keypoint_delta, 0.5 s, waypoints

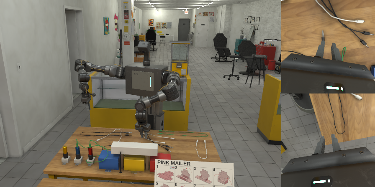R -455 740 1918, 14 99 -1, -10 1 -100, 23. L 29 855 1629, 11 97 22, 90 0 -44, 23. Base. Camera 943, 0 30 96, 100 0 0

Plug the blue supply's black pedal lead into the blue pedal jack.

R500500500 L487510501491500516485500499 B500500500
